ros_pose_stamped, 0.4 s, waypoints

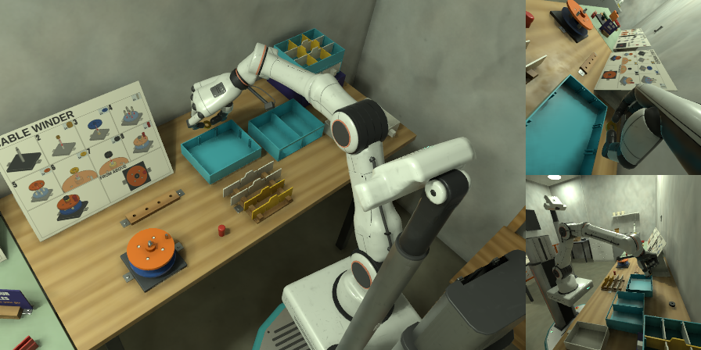R 718 178 878, 34 8 -94, -4 100 6, 9, tips 25 44 154, 26 85 157, 9 64 91, -14 60 81, -31 58 74. Base. Camera -264 582 1913, 54 -35 -77, -47 -88 7
pose: {position: {x: 0.7184, y: 0.1781, z: 0.8779}, orientation: {x: -0.015, y: 0.985, z: 0.036, w: 0.171}}
gripper: {position: 0.0088}
thumb: {thumb_x: 0.0248, thumb_y: 0.0441, thumb_z: 0.1543}
index: {index_x: 0.0256, index_y: 0.0849, index_z: 0.1565}
middle: {middle_x: 0.0092, middle_y: 0.0635, middle_z: 0.0911}
ring: {ring_x: -0.0140, ring_y: 0.0601, ring_z: 0.0811}
little: {little_x: -0.0307, little_y: 0.0585, little_z: 0.0739}
base: {forward: 0.0000, left: 0.0000, turn_left: 0.000}

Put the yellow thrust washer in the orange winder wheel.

pose: {position: {x: 0.6067, y: 0.2792, z: 0.8902}, orientation: {x: -0.131, y: 0.976, z: 0.052, w: 0.167}}
gripper: {position: 0.0000}
thumb: {thumb_x: 0.0251, thumb_y: 0.0477, thumb_z: 0.1530}
index: {index_x: 0.0262, index_y: 0.0814, index_z: 0.1551}
middle: {middle_x: 0.0093, middle_y: 0.0631, middle_z: 0.0914}
ring: {ring_x: -0.0143, ring_y: 0.0596, ring_z: 0.0812}
little: {little_x: -0.0302, little_y: 0.0584, little_z: 0.0739}
base: {forward: -0.0002, left: 0.0000, turn_left: 0.000}
